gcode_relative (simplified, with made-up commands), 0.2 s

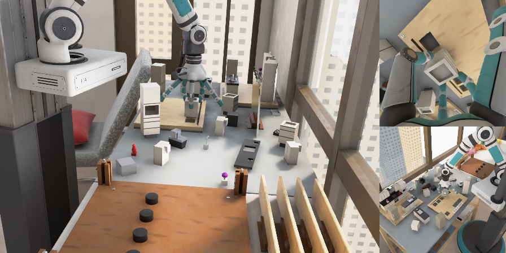R 375 328 67, 0 0 -100, -29 96 0, 69, tips 0 -43 147, 112 -37 129, 25 35 147, -25 35 147, -109 -35 132. Base. Camera 851 -969 518, -32 87 -37, 93 36 4

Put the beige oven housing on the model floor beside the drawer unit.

G91 G1 X-0.4 Y1.2 Z26.8 A0.0 B0.0 C0.0 S70.7
M100 (thumb) 0.0 -1.0 0.1
M100 (middle) 1.2 1.5 0.1
M100 (ring) -1.2 1.5 0.1
M100 (little) -1.7 -0.1 -1.8
